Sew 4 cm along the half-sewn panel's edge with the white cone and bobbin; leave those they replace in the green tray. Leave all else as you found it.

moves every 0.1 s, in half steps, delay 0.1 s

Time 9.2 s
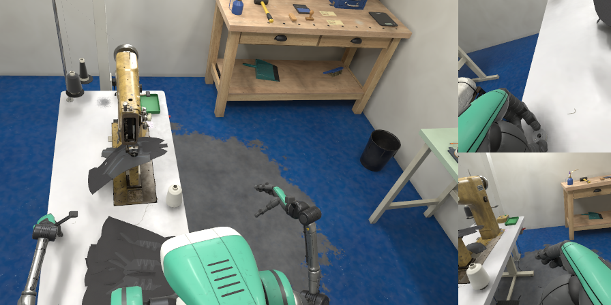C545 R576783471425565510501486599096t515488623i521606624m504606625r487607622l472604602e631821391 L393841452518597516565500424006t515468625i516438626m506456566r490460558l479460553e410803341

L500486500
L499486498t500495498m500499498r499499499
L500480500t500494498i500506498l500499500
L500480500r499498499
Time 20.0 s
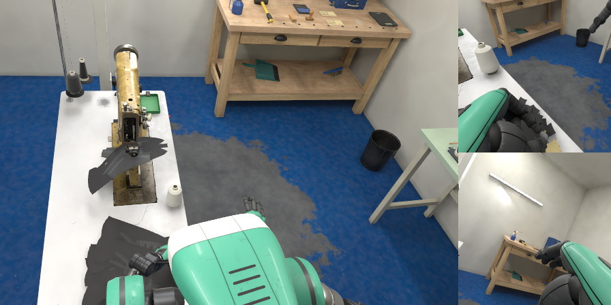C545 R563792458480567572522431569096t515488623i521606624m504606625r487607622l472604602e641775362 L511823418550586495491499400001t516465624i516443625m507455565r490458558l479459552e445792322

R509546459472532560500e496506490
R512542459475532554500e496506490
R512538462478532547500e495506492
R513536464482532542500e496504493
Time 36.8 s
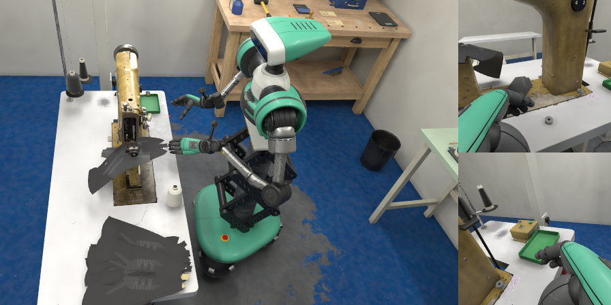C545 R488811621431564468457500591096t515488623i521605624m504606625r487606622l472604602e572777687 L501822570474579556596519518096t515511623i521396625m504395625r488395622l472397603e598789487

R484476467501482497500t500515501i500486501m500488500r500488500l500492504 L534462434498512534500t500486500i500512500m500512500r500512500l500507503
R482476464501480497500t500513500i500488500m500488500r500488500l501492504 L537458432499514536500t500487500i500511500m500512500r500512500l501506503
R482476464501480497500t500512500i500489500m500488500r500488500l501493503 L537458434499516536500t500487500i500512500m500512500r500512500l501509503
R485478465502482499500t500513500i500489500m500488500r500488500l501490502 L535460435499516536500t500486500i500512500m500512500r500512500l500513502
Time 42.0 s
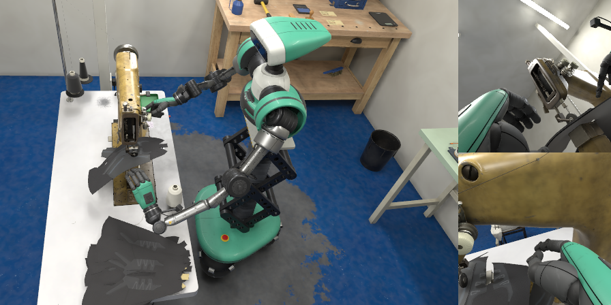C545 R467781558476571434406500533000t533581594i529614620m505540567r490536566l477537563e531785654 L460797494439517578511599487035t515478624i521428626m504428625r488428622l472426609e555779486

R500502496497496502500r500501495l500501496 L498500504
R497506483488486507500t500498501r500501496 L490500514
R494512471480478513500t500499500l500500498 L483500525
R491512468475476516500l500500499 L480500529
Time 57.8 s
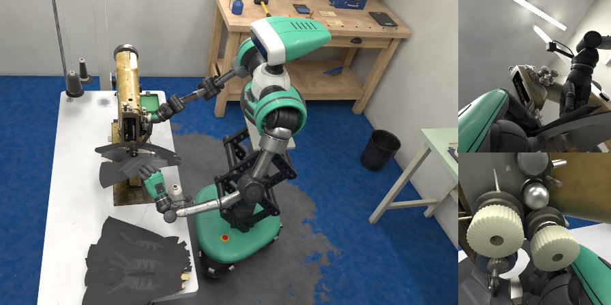C545 R454789534484575436403501525006t515532624i516562626m506543574r491540566l479539560e523781632 L468798508439517578511599487000t515463626i522448626m503450626r488453622l473451610e571788489

R481508470501494506500
R487512482500496504500
R495512492
R498512501
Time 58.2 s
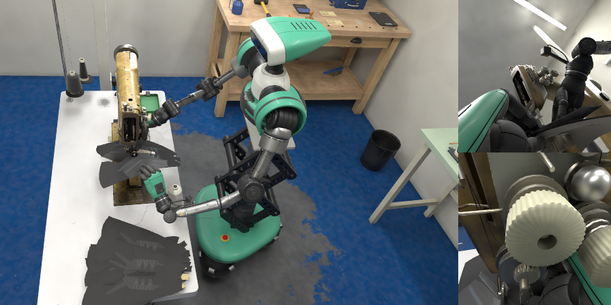C545 R451792529485576436402498521006t515532624i516562626m506543574r491540566l479539560e521780628 L468798508439517578511599487000t515463626i522448626m503450626r488453622l473451610e571788489

R501514502
R500512507
R496512512
R495510518t497499500i499501499e496500517
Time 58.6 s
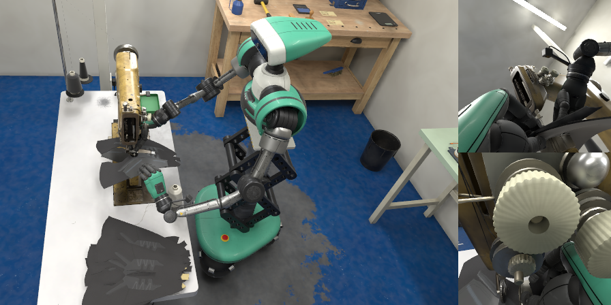C545 R451792530485575436402498521006t517532624i516562626m506543574r491540566l479539560e522780628 L468798508439517578511599487000t515463626i522448626m503450626r488453622l473451610e571788489

R494510520t496499500
R494510520
R496510519t495500500i499501500
R496510519t497504499i500498500m500500499r500500499l500500499
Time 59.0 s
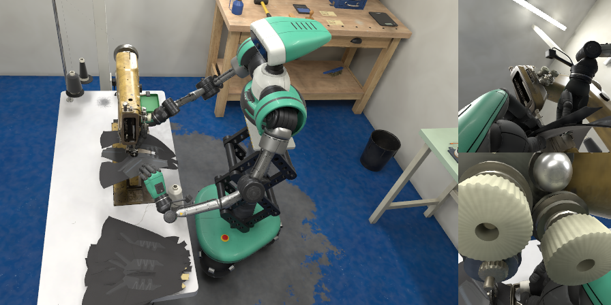C545 R450793533485575436402498521007t518531624i516562625m506544575r491540566l479539560e521780632 L468798508439517578511599487000t515463626i522448626m503450626r488453622l473451610e571788489

R496510519t498509497i501492498m500500497r500500497l500500497
R494510520t499514496i502488496l501500497
R494508520t498508498i501494498m500500497r500500497
R495506515m500500497r499500497l501501497
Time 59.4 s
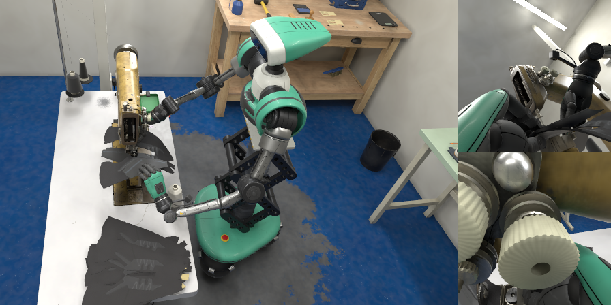C545 R449793537485575436402498521000t519541622i517554622m506544572r491540564l479539557e522781634 L468798508439517578511599487000t515463626i522448626m503450626r488453622l473451610e571788489

R498504508t497499501i499501501m500500497
Rt497497501i499503501m500500497r500500497
Rt497496501i499504502m500500497r500501497l500500498
Rr500501498
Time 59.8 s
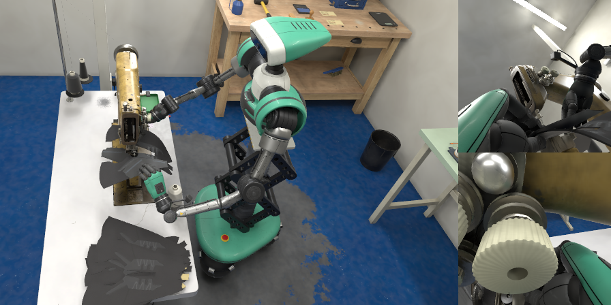C545 R449793538485575436402498521000t518541622i517554623m506544568r490540560l479540555e522781636 L468798508439517578511599487000t515463626i522448626m503450626r488453622l473451610e571788489

R499504503t497495502i499505502m499500500r500501500l500500501
R499498503m500500502r500500502
R499492503m500500503r500500503l500500503
R500486500m500500503l500499502
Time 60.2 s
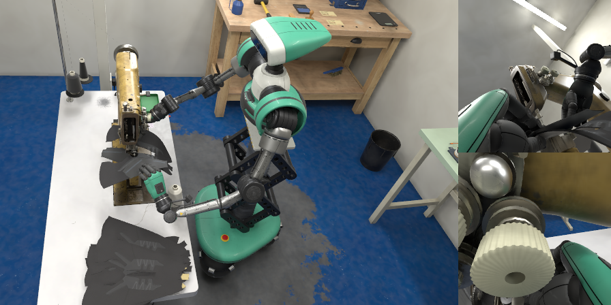C545 R448793538485575436402498521000t517538623i516558625m506544568r490541561l479540555e522781636 L468798508439517578511599487000t515463626i522448626m503450626r488453622l473451610e571788489

R510482496499502498500t498493501i500504501r500500502
R531482485500506496500m500500502r500500502l500500502
R544488480499510494500i499503500m500500502l500500502
R533492484500508496500t500499500m500500502r500500502
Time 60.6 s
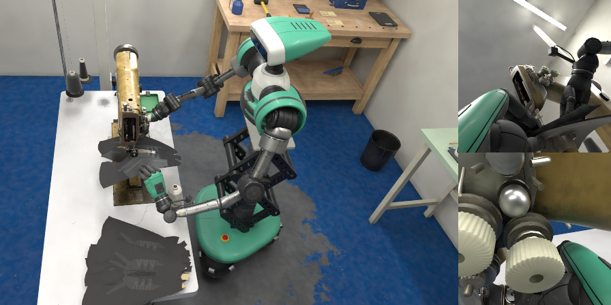C545 R452790536485575436403500524006t515532625i516561625m506544571r490541563l478540557e522781634 L468798508439517578511599487000t515463626i522448626m503450626r488453622l473451610e571788489

R513498494m500500502r500500502
Rl501500501
Rr500499501
Rm500500501
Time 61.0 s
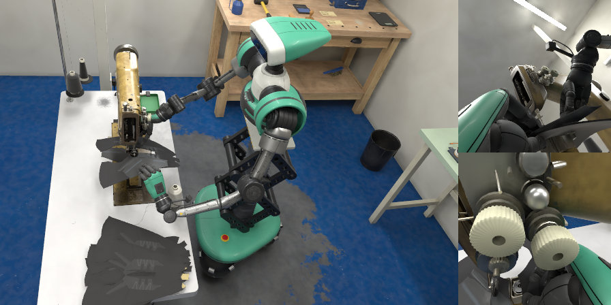C545 R455789535484576436404502526007t515531624i515562625m506544574r490541565l479539559e523782632 L468798508439517578511599487000t515463626i522448626m503450626r488453622l473451610e571788489

hold
hold
hold
hold
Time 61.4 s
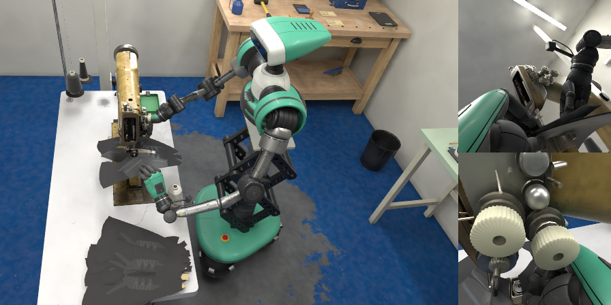C545 R455789535484576436404502526007t515531624i515562625m506544574r490540566l479539559e523782632 L468798508439517578511599487000t515463626i522448626m503450626r488453622l473451610e571788489

hold
hold
hold
hold
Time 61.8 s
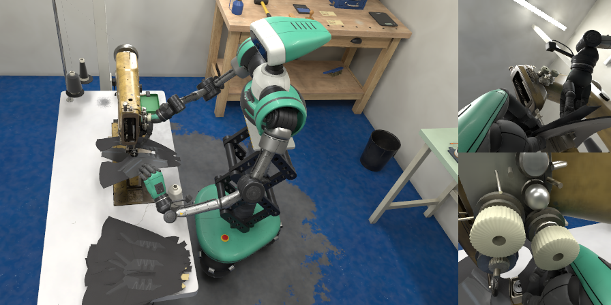C545 R455789535484576436404502526007t515531624i515562625m506544574r490540566l479539559e523782632 L468798508439517578511599487000t515463626i522448626m503450626r488453622l473451610e571788489

hold
hold
hold
hold
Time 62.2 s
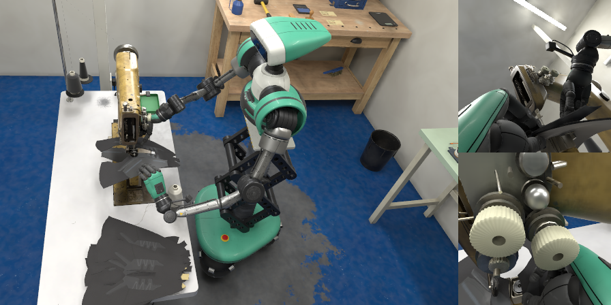C545 R455789535484576436404502526007t515531624i515562625m506544574r490540566l479539559e523782632 L468798508439517578511599487000t515463626i522448626m503450626r488453622l473451610e571788489

hold
hold
hold
hold
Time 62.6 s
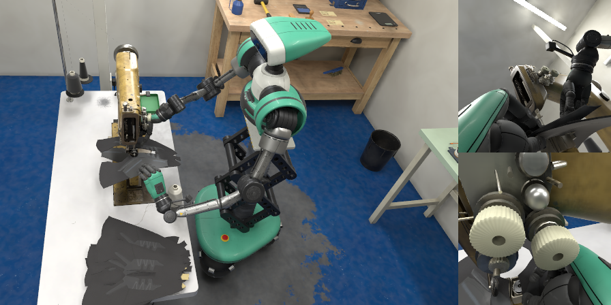C545 R455789535484576436404502526007t515531624i515562625m506544574r490540566l479539559e523782632 L468798508439517578511599487000t515463626i522448626m503450626r488453622l473451610e571788489

hold
hold
hold
hold
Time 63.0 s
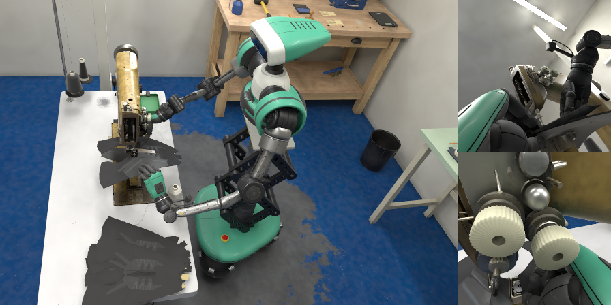C545 R455789535484576436404502526007t515531624i515562625m506544574r490540566l479539559e523782632 L468798508439517578511599487000t515463626i522448626m503450626r488453622l473451610e571788489

R513502494501498502500t500504500i500498500e500500504
R528504487499494503500t500505500i501496500e503502505
R534506486500494504500t500505500
R532508487500494504500t500504500i501496500
R524512490t500501500i499500500
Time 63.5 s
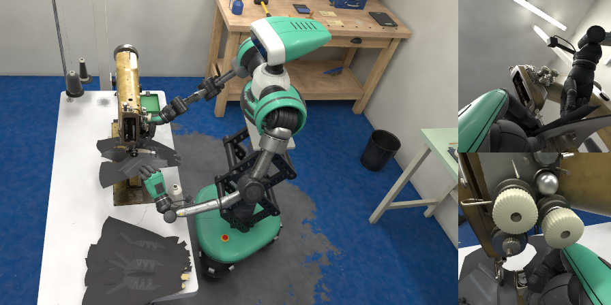C545 R459790533485575436403500524001t515536625i516559625m506544574r490540566l479539559e523782633 L468798508439517578511599487000t515463626i522448626m503450626r488453622l473451610e571788489

R517516494501496502500t500505498i500496499m500500499r500500499l500500499
R510520496t500501500i500499500m500499500r500500501l500499500
R504522502t500503499i500498499r499500500
R497520511t500506498i501494498m500500498r500501498l500500499
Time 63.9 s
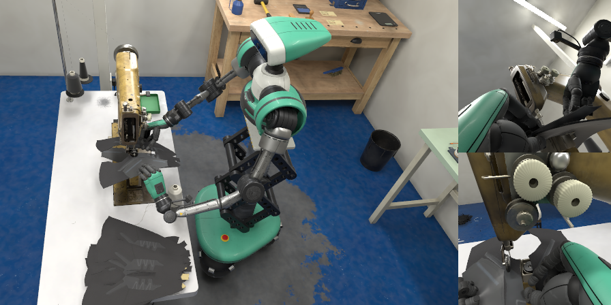C545 R463793531485576436402498521000t515540624i516556625m506544574r490540565l479539559e525784633 L468798508439517578511599487000t515463626i522448626m503450626r488453622l473451610e571788489

R494516520t501512496i502489496m500500497r500500497l501500497
R490510530t501511496m500500497r500500497
R490504537m500500497r500500497l501501497
R488502541i501492497m500500497r500500497l501500497
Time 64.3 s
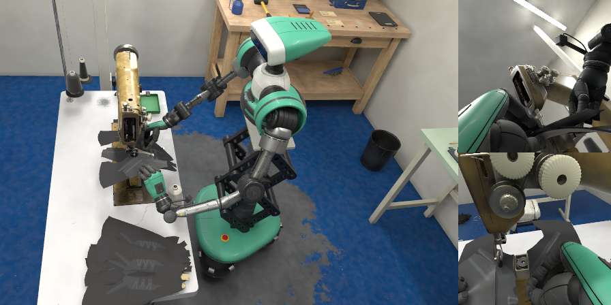C545 R462796535485576436402498521000t515543623i517553624m506543572r490540563l479539557e527785636 L468798508439517578511599487000t515463626i522448626m503450626r488453622l473451610e571788489

R488502541t500497501i499504501m500500503r500500504l500500503e498496539
R489502540t500502500i500499500m500500503r500500504
R489504540t501507497i501493497m500501500r500501500l500501501
R491514531t501511496i502489496m500500497r500500497l500500497
